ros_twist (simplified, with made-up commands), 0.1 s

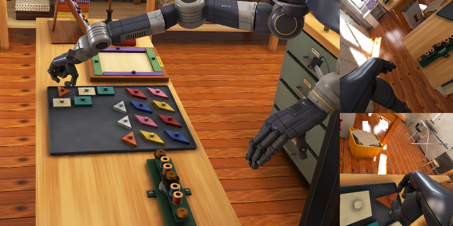R 730 -413 36, 4 -4 -100, 76 -64 6, 9, tips 18 30 106, 18 65 107, 6 44 74, -10 40 66, -22 39 59. L 336 348 251, 0 0 -100, -100 0 0, 96, tips 15 12 123, 21 -106 124, 4 -106 125, -13 -107 122, -28 -104 102. Base. Camera 812 1149 827, -25 -84 -49, -97 23 10

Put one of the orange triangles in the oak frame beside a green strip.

right_twist: {linear: {x: 0.001, y: 0.000, z: -0.006}, angular: {x: 0.00, y: 0.00, z: 0.00}}
right_gripper: {position: 0.010}
right_thumb: {thumb_x: 0.000, thumb_y: 0.000, thumb_z: 0.000}
right_index: {index_x: 0.000, index_y: 0.000, index_z: 0.000}
right_middle: {middle_x: 0.000, middle_y: 0.000, middle_z: 0.000}
right_ring: {ring_x: 0.000, ring_y: 0.000, ring_z: 0.000}
right_little: {little_x: 0.000, little_y: 0.000, little_z: 0.000}
left_twist: {linear: {x: -0.002, y: -0.003, z: 0.002}, angular: {x: 0.00, y: 0.00, z: 0.00}}
left_gripper: {position: 0.096}
left_thumb: {thumb_x: 0.000, thumb_y: 0.000, thumb_z: 0.000}
left_index: {index_x: 0.000, index_y: 0.000, index_z: 0.000}
left_middle: {middle_x: 0.000, middle_y: 0.000, middle_z: 0.000}
left_ring: {ring_x: 0.000, ring_y: 0.000, ring_z: 0.000}
left_little: {little_x: 0.000, little_y: 0.000, little_z: 0.000}
cmd_vel: {linear: {x: 0.000, y: 0.000}, angular: {z: 0.00}}
